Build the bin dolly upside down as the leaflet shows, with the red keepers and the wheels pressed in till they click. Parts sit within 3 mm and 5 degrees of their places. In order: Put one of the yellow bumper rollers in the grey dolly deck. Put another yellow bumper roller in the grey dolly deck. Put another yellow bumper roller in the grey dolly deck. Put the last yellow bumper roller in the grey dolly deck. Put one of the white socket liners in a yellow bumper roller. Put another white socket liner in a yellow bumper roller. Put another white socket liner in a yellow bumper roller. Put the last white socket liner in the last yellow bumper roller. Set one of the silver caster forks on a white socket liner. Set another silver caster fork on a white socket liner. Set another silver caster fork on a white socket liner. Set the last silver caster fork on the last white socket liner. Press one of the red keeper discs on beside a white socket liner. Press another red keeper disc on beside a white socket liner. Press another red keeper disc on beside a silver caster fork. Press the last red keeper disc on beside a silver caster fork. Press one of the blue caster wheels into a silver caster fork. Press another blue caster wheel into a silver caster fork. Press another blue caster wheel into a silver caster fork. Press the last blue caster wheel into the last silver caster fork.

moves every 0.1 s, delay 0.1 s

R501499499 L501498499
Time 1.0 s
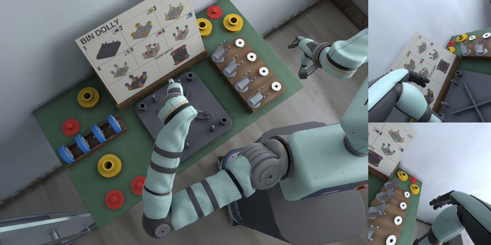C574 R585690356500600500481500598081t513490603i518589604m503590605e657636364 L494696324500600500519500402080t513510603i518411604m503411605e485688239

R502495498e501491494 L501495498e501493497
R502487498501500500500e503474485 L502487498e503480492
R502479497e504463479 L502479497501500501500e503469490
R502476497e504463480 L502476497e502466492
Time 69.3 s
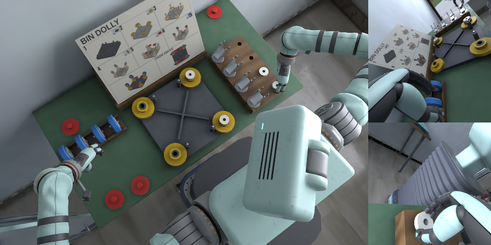C574 R592753363500600500482500402029t513518604i520560605m505560605e651680356 L428723282501600500466500406035t513485604i520436605m506437605e437671191

R494455495499499500500t501517496i499492498m500492498
R487454491499497500500t501519495i499490497m500491497
R477459484498494500500t502522494i499489497m500490497
R467468478497493501500t502523493m500489496
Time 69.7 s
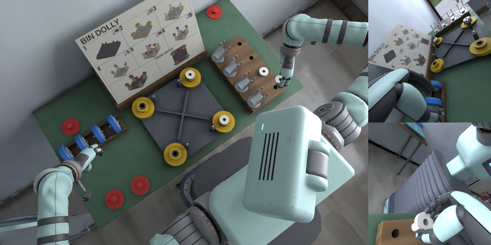C574 R588734360501600499486500401030t512518604i520559605m505560605e651669355 L428723282500600500466500406035t513485604i520436605m506437605e437671191

R459479474496491501500
R456489471496490500500
R455495470497490500500
R455498469496490501500
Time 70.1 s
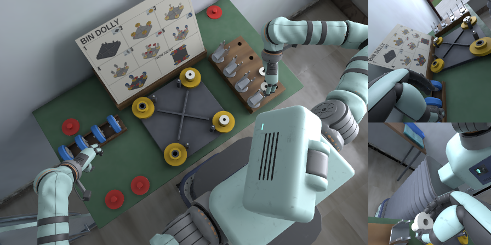C574 R570726348501600495500495400029t513518604i521559605m506560605e640678364 L428723282500600500466500406035t513485604i520436605m506437605e437671192

R454499469496490501500
R454499469497490501500
R454499469497491501500
R455499469496491500500
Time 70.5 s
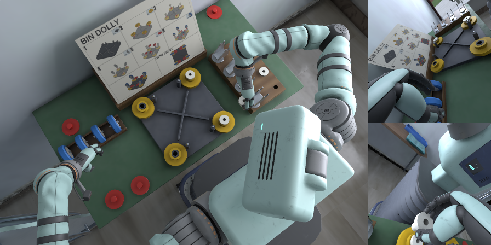C574 R550726335503599490515490402029t513518604i521559605m506560605e616690374 L428723282500600500466500406035t513485604i520436605m506437605e437671191

R455499469496490500500
R454499470496490500500
R454499470497491500500
R455499469497490501500e439508483
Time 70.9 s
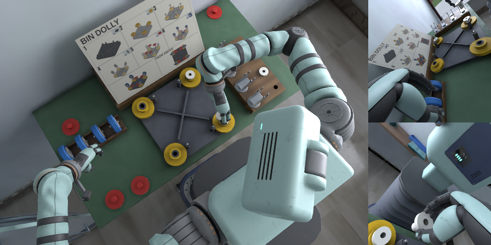C574 R529726321507599486530484406029t513518604i521559605m506560605e587695374 L428723282501600500466500406035t513485604i520436605m506437605e437671191

R455502469497490501500
R456507470497491500500
R458516472497492500500
R461525474497492500500
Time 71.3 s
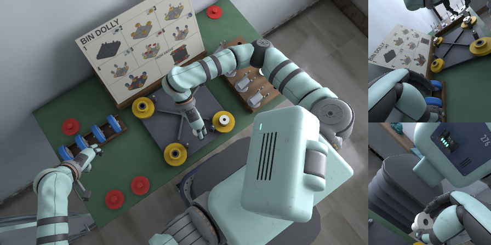C574 R509728307511598483544480412029t513518604i521559605m506560605e560696365 L428723282501600500466500406035t513485604i520436605m506437605e437671191

R464530476497492500500t503522494i498489497
R467532478498493500500
R475527483499495501500
R483518488499497501500
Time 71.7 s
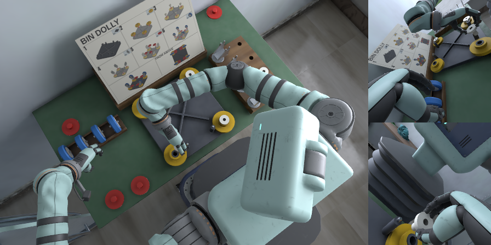C574 R494741297515597481553476419029t513518604i520559605m506560605e542701348 L428723282501600500466500406035t513485604i520436605m506436605e437671191

R492509494
hold
R502499501500500501500t502519495i498490498m499491498
Rt502516496i498492498m499493498
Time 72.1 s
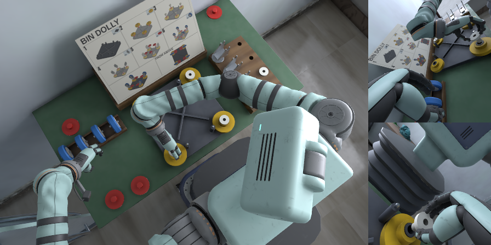C574 R490745295515597480555475420029t513518604i520559605m506560605e538702340 L428723282501600500466501406035t513485604i520436605m506436605e437671191

R501500500
R501502500e498497500
R502504501499500500500e498496501
R502503501e498497500
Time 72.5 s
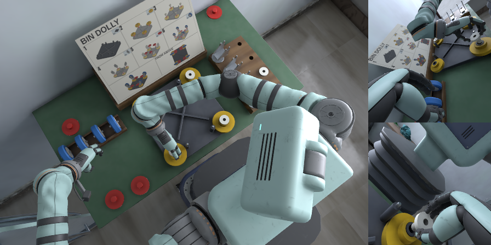C574 R490746295515597480555475420030t514518604i519560605m505560605e538701341 L428723282501600500466501406035t513485604i520436605m506437605e437671191

R502502501e498497499
R500501502e497496498
R499500502501499501500t500515497e497495498
R502499499506499504500e500495504
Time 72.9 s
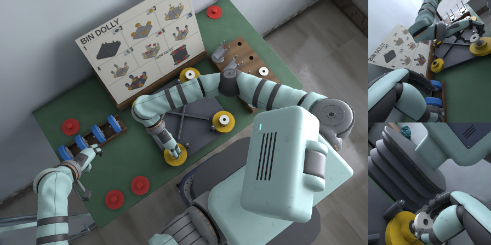C574 R490748296515597479555475421030t514518604i519560605m505560605e537700341 L428723282501600500466501406035t513485604i520436605m506437605e437671191

R505499496511500507500t500516496i499490498m501492497
R506499494513501509500t501519495i499489497m501491497
R506499494512500509500t501521494i499488497m500490497
R504499496507500506500t502522494m500489497
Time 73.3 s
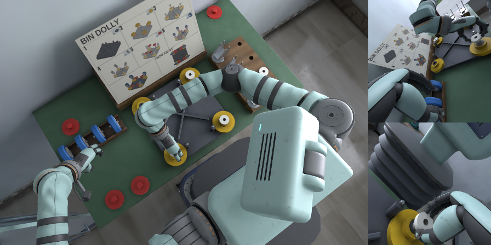C574 R491748294504600495557493418030t513518604i520560605m506560605e538698344 L428723282501600500466501406035t513485604i520436605m506437605e437671191

Rt501516496i499492498m500492498
hold
hold
R502505500499500501500t502518495i499491498
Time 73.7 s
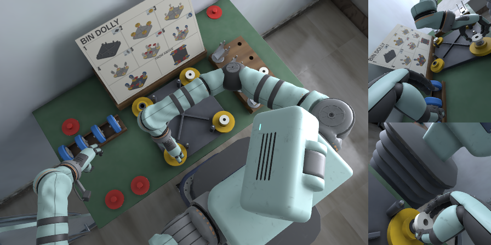C574 R492748294501600499557498418030t513518604i520559605m506560605e539698345 L428723282501600500466501406035t513485604i520436605m506436605e437671191

R503512500499500502500m499491497
R502513500
R502510500t501514497i499493498m500493498
Rt500505499i500498499m500498499
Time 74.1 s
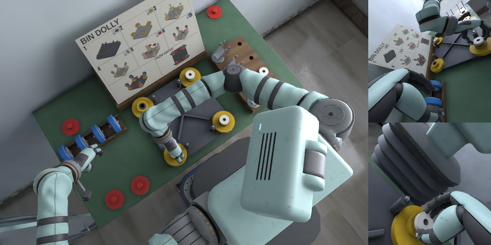C574 R492753294499600498557498418030t513518604i520559605m505560605e540701345 L428723282501600500466501406035t513485604i520436605m506436605e437671191

Rt500499500i500501500m501500500
Rt500499500i500501500m500501500
Rt500498500i500502500m500502500
Rt500498500i500502500m500503500
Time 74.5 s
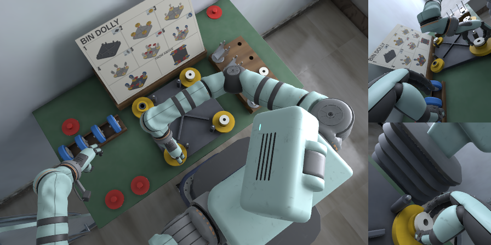C574 R492754294499600498557499418033t512516604i520561605m506562605e540702345 L428723282501600500466501406035t513485604i520436605m506436605e437671191

Rt501495500i500506500m500506500
Rt500491500i500510500m500510500
R501499499m500508500
Rt500495500
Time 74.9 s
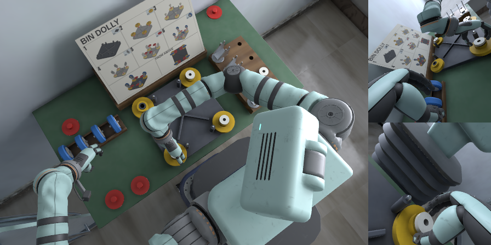C574 R492754294499600498557499418047t512510604i520569605m506570605e540702345 L428723282501600500466501406035t513485604i520436605m506436605e437671191

hold
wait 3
R501500500 L502499499
Re500497496 Le499499501
R502499500e502493493 Le499498501
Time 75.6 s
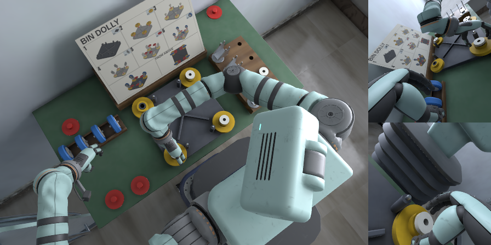C574 R492754294499600498557499418053t512506604i520572605m506573605e540702344 L428723282501600500466501406035t513485604i520436605m506436605e437671191

Re503491490 Le499499501
Re502491489 Le499500501
Re501492490 Le499501501
R501498500e501494492 L501499500e500501501
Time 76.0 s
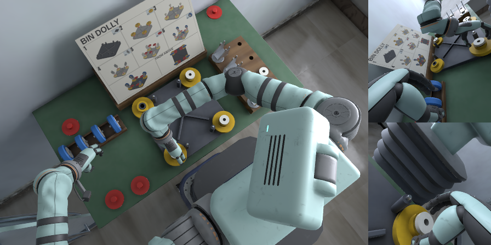C574 R492754294499600498557498418053t512506604i520572605m506573605e541698341 L428723282501600500466501406035t513485604i520436605m506436605e437669191

Re500496495 L501498500e500501501
hold
hold
hold
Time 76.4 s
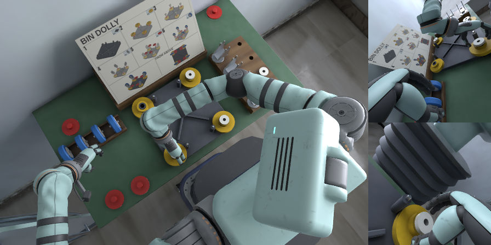C574 R492754294499600498557498418053t512506604i520572605m506573605e542696339 L428723282501600500466501406035t513485604i520436605m506436605e437670192

hold
R503491501
R506483504500501500500
R513473511500505500500
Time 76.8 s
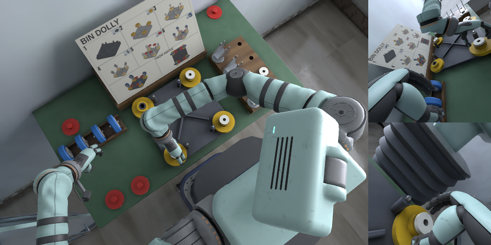C574 R492753294499600498557499418053t512506604i520572605m506573605e542696340 L428723282501600500466501406035t513485604i520436605m506436605e437669191

R521465519500508500500
R528464525499510500500
R533468529499512500500
R537476533500513499500
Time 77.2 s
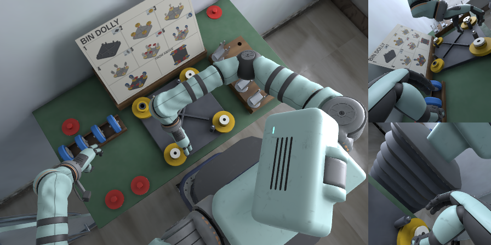C574 R500740302498600498548499412053t512506604i520572605m506573605e551690354 L428723282501600500466501406035t513485604i520436605m506436605e437669191

R539485535500514499500
R540493537500515499500
R541498538500515498500
R542499537500515499500
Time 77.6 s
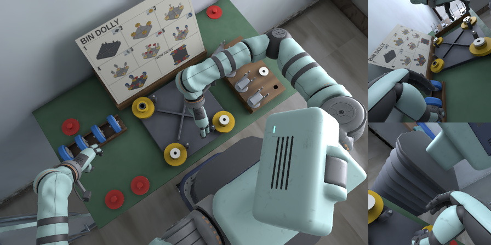C574 R516733317498600498528499404053t512506604i520572605m506573605e574686369 L428723282501600500466501406035t513485604i520436605m506436605e437669191

R542499537500515499500
R542499538500515499500
R541500538500515499500
R541500537500515499500
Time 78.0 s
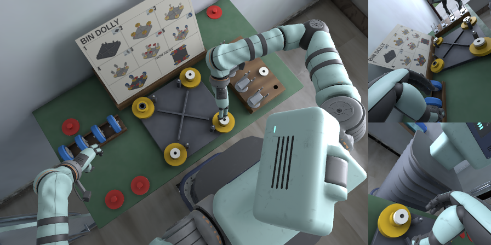C574 R534733334498600499505499400053t512506604i520572605m506573605e601683374 L428723282501600500466501406035t513485604i520436605m506436605e437669191

R541499537500515499500
R541499537500514499500
R541500537500514499500
R540500537500515499500
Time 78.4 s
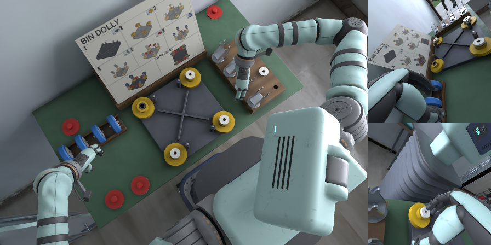C574 R551733351498600499483498402053t512506604i520572605m506573605e624677370 L428723282501600500466501406035t513485604i520436605m506436605e437670191

R540499536500515499500
R540499536501515499500
R539502536501514499500
R534509531500512499500
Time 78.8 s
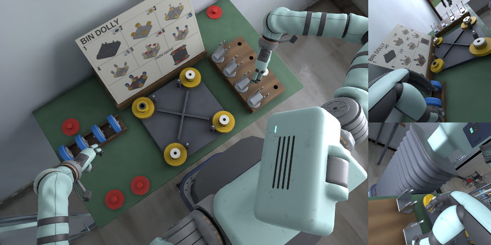C574 R569733368499600499460498408053t512506604i520572605m506573605e640670364 L428723282501600500466501406035t513485604i520436605m506436605e437670191

R527518524500510499500
R516529514501506499500
R507535505501502500500
R502528501
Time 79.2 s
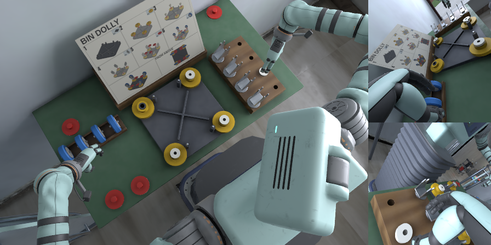C574 R580742379500600499447499415053t512506604i520572605m506573605e644671361 L428723282501600500466500406035t513485604i520436605m506436605e437670191

R500517499e495509502
R500508498e497501502
Re499499501
hold
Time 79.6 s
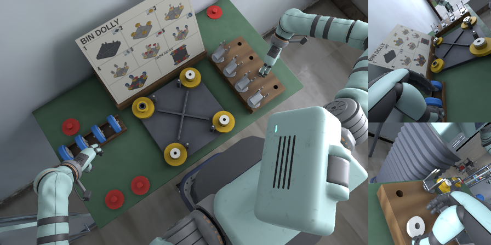C574 R581751379499600499447499415053t512506604i520572605m506573605e642675361 L428723282501600500466500406035t513485604i520436605m506436605e437669191

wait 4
R500498499
hold
hold
R499507500500501499500
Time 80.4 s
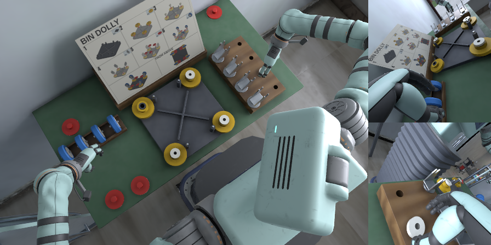C574 R581751379499600499447499415053t512506604i520572605m506573605e642675361 L428723282501600500466500406035t513485604i520436605m506436605e437670191

R499515500t500504500i500496500m500497500
R500515499t500509500i500491500m500492500
R501510499t500513500i500487500m500488500
R501505499t500512500i500488500m500488500
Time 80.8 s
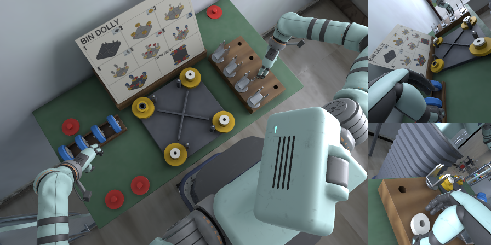C574 R580756379500600499446499416047t513510604i520568605m506570605e641679362 L428723282501600500466500406035t513485604i520436605m506436605e437670191

Rt500501500i499499500m500499500
Rt501510498i499497499m499497499
Rt502519495i499493498m499495497
R500500499t502523494i499490498m499492497
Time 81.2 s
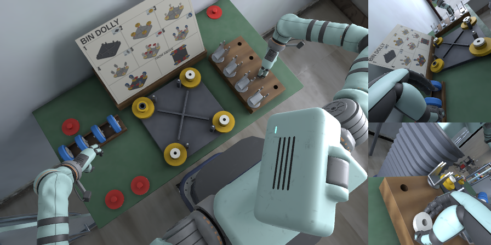C574 R580757379500600500446500416033t512515605i520561605m506562605e641680362 L428723282501600500466501406035t513485604i520436605m506436605e437670191

R500499499
R500493498t502522494i498488497m500490497
R500486498t502521494i498487497
R500473499t501515497i499491498m501494499
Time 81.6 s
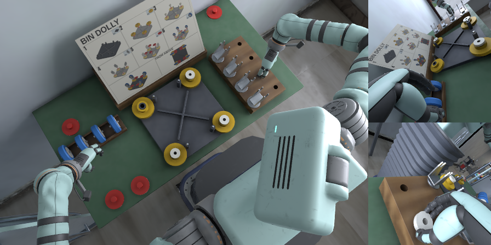C574 R580756379501600499446500416029t512519604i520561605m505560604e641679362 L428723282501600500466500406035t513485604i520436605m506436605e437670191

R500462499
R495457498500501500500t502516496i499491498
R488456496499503500500t502519495i498490498m500492498
R477459492498506501500t503521494i498489497m499491497
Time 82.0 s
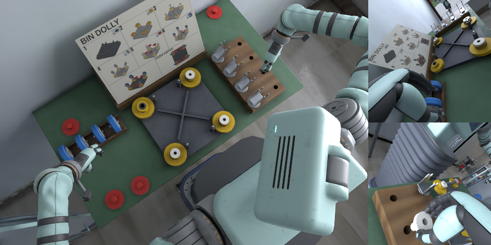C574 R579739379501600500445500417030t512518604i520560605m506561605e644668361 L428723282501600500466500406035t513485604i520436605m506436605e437670191

R466465489498508502500t503522494i498488497m499490497
R458476487498510502500
R453486485498511502500
R451493485498511502500e478511513
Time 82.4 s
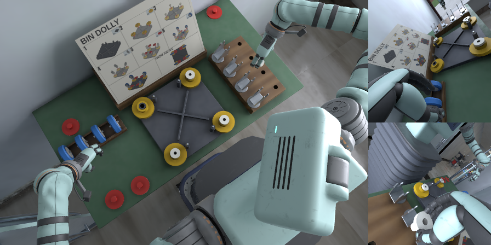C574 R565727374499600497436497423029t512518604i520560605m505560605e641667363 L428723282501600500466500406035t513485604i520436605m506436605e437670191

R451497484497512503500e476511513
R451499484498512503500
R451500484498512503500
R451499484498512504500
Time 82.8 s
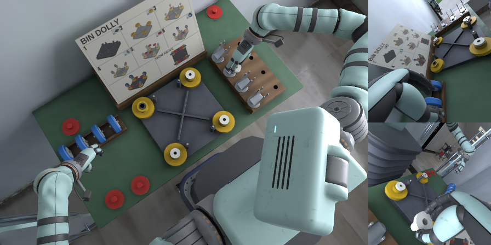C574 R543726368496600494424493436029t512518604i520560605m505560605e630672369 L428723282501600500466500406035t513485604i520436605m506436605e437670191

R451499484499512504500
R451500483499512503500
R451499483499512503500
R451499484499512504500
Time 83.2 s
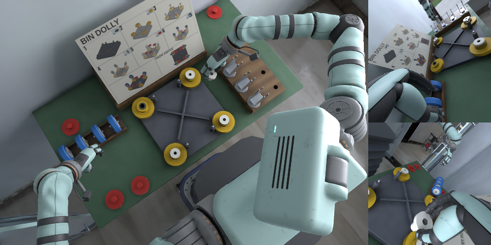C574 R518726359490599493413488453029t512518604i520560605m505560605e612677374 L428723282500600500466500406035t513485604i520436605m506436605e437669191

R451499484500512504500
R451499484500512503500
R451500484500512504500
R451504484500512504500
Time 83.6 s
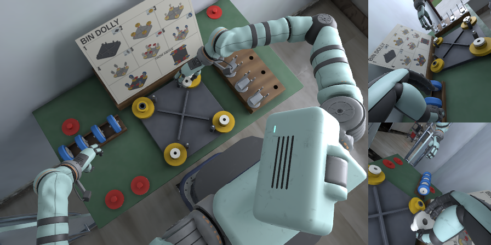C574 R499726353486599493407485467029t512518604i520560605m505560605e598679375 L428723282501600500466500406035t513485604i520436605m506436605e437669191

R453509485500512504500
R456517486500511504500
R459525486500510503500
R462531487500510503500
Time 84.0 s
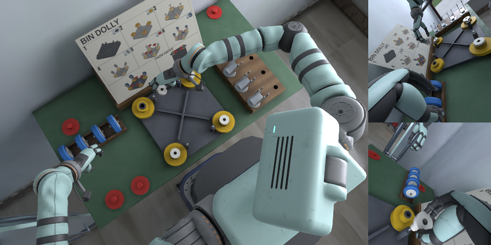C574 R477730346480598495403480484029t512518604i520560605m504560605e579685371 L428723282501600500466500406035t513485604i520436605m506436605e437669191

R465532488501510503500
R474526491501507502500
R483517494501505502500
R492509497
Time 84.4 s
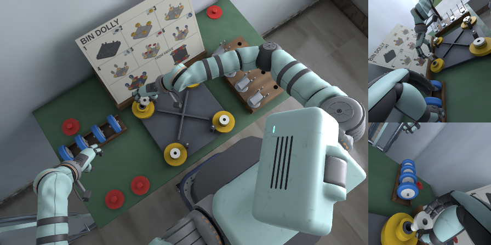C574 R462742341477597497403477496029t512518604i520560605m505560605e566697361 L428723282501600500466500406035t513485604i520436605m506436605e437669191

hold
Rt501515496i499491498m501495498
Rm501495499
hold
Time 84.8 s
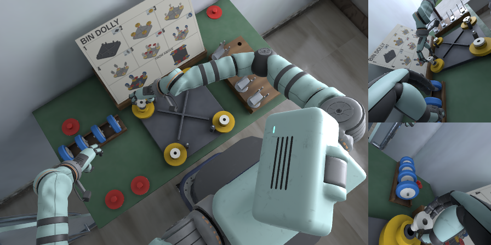C574 R459745340476597498403476498029t512518604i520560605m505560605e564699358 L428723282501600500466501406035t513485604i520436605m506436605e437669191

hold
hold
R502499500
hold
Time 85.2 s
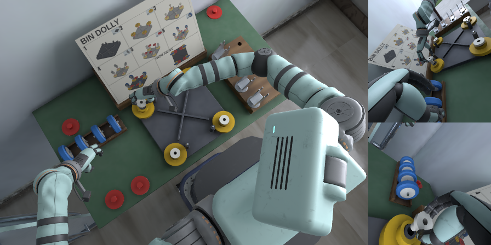C574 R459745341476597499403476498030t511518604i520560605m505561605e564699358 L428723282501600500466501406035t513485604i520436605m506436605e437669191

hold
Rt503515497m500493498
hold
R502500500501500501500
R504502500501500503500
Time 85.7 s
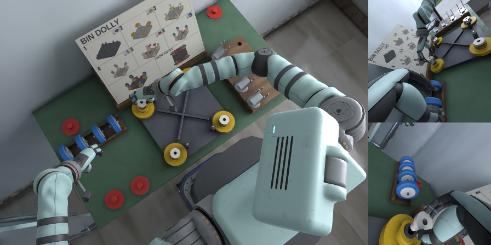C574 R459745341476597499403476498030t512518604i520560605m505560605e564699358 L428723282501600500466501406035t513485604i520436605m506436605e437669191

R505503500501500503500
R503502499
R503502499
R505501500
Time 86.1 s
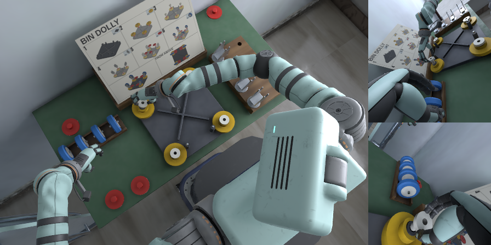C574 R460747341473596500404473498030t512518604i520560605m505560605e566702358 L428723282501600500466501406035t513485604i520436605m506436605e437669191

R503500500500500497500
R498499500500500490500
R494499500500500485500
R493499500501500484500t503516496i498490498
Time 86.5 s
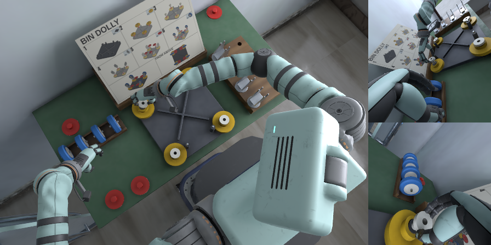C574 R460748341483598500402483498030t512518604i520560605m505560605e564699358 L428723282501600500466501406035t513485604i520436605m506436605e437669191

R495498499501500488500t503518495i498489497m500492497e476480492
R499497499500500494500t503521494i498488497m500491497
Rt502518495i499489497m500493498 L502498500
Rt502515497i499491498m500495499
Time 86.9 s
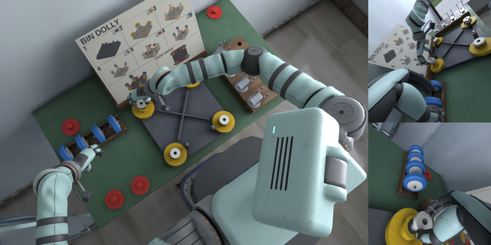C574 R458748341497600500400497498029t513518604i520560605m505560605e555691356 L428723282501600500466501406035t513485604i520436605m506436605e437669191

R501498500
R500502500t502517496i498490498m500493498
R501509500499500500500
R502512500i498489498
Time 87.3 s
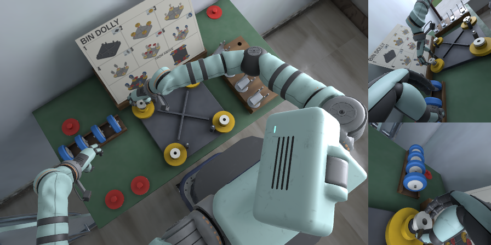C574 R458749341497600500400497498030t513518604i520560605m505560605e554692355 L428723282501600500466500406035t513485604i520436605m506436605e437669192

R502511500
R502507500500500500500t501509498i499495499m500496499
Rt500501500i500500499m500499500
Rt500499500i500501500m500501500
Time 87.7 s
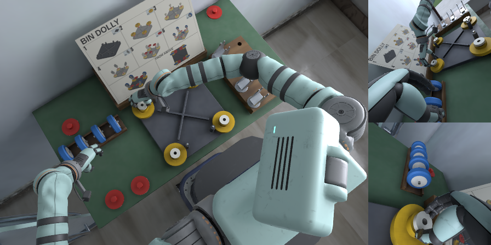C574 R458754341498600499400498498030t513518604i520561605m505561605e554694354 L428723282501600500466501406035t513485604i520436605m506436605e437669191

Rt500498500i500502500m500502500
Rt500498500i500502500m500502500
Rt500497500i500503500m500503500
R501499500t500495500i500504500m500505500
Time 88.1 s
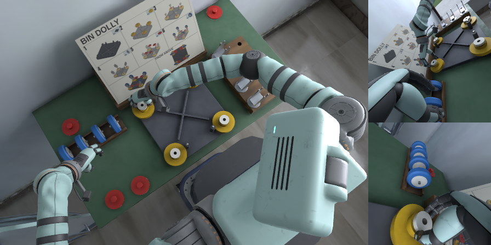C574 R458754341498600499400498498035t512515604i520563605m505563605e554694354 L428723282501600500466501406035t513485604i520436605m506436605e437669191

Rt500496500m500504500
hold
Ri500501500
R502495499t500496500i500505500m500504500
